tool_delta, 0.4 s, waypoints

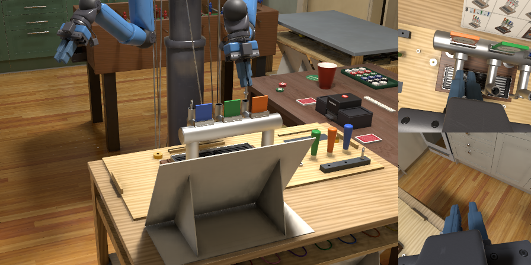R -443 497 1684, -34 64 -69, -90 0 44, 16. L 147 531 1552, 16 91 -39, -93 0 -38, 6. Base. Camera 838, 0 41 91, 100 -1 0

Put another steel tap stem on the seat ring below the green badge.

R500500500501499500500 L479568499499499500494 B500500500
